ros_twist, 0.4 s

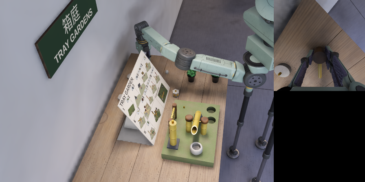R 646 -517 877, 0 0 -100, -99 -11 0, 34. Base. Camera 1095 949 2091, -18 -70 -69, -94 33 -10

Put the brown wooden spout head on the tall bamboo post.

twist: {linear: {x: -0.014, y: 0.040, z: 0.079}, angular: {x: 0.00, y: 0.00, z: 0.05}}
gripper: {position: 0.001}
cmd_vel: {linear: {x: 0.000, y: 0.000}, angular: {z: 0.000}}
